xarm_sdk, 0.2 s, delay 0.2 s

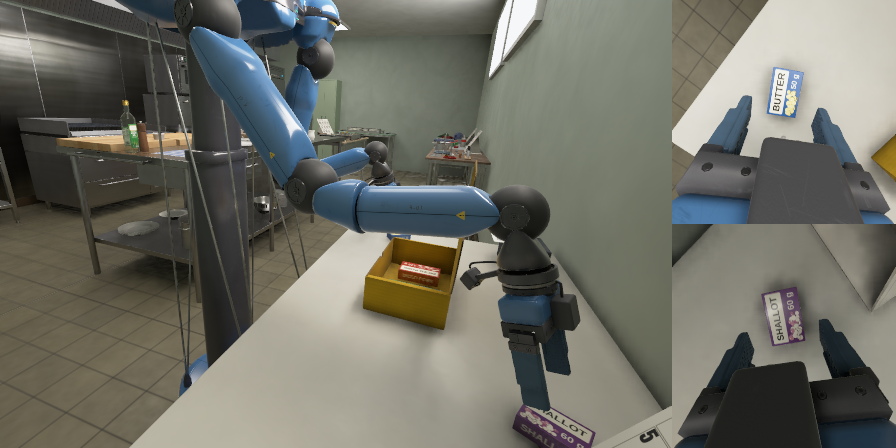R 710 -318 82, 34 -16 -93, -41 -91 0, 80. L 350 297 80, 31 21 -93, 56 -83 0, 73. Base. Camera 577 -750 400, -37 87 -32, 91 40 5
right.set_servo_cartesian([709.7, -318.3, 81.5, 179.7, -22.1, -24.0])
right.set_gripper_position(720)
left.set_servo_cartesian([350.2, 297.4, 80.0, -179.9, -22.0, 34.0])
left.set_gripper_position(662)
base.move(0.0, 0.0, 0.0)

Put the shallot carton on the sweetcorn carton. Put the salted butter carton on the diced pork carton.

right.set_servo_cartesian([728.7, -325.4, 32.8, 179.7, -22.2, -23.1])
left.set_servo_cartesian([367.6, 306.5, 31.8, -179.9, -22.2, 34.4])
base.move(0.1, 0.0, 0.0)
